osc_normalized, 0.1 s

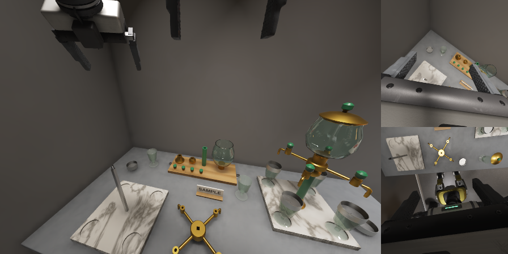R 341 -13 586, 0 0 -100, 0 -100 0, 110. L 471 236 546, 67 21 -71, 29 -96 0, 110. Base. Head 5 25. Camera 132 8 537, 90 8 -42, 9 -100 0

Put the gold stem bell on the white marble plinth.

[0.000, 0.000, 0.000, 0.000, 0.000, 0.000, -1.00, 0.000, 0.000, 0.000, 0.000, 0.000, 0.000, -1.00, -0.006, 0.001, 0.101, 0.000, 0.000]
